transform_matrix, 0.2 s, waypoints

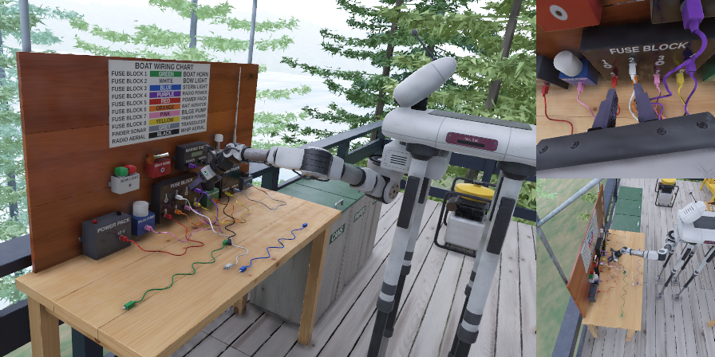R 903 265 196, 70 12 -71, 17 -99 -1, 26. Base. Camera -52 1485 732, 44 -85 -30, -87 -49 11
matrix: 0.696 0.169 0.697 0.903 0.115 -0.986 0.124 0.265 0.708 -0.006 -0.706 0.196; gripper: 0.026
base: 0.000 0.000 0.000

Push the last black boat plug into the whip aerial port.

matrix: 0.668 0.330 0.667 0.883 0.229 -0.944 0.238 0.269 0.708 -0.006 -0.706 0.211
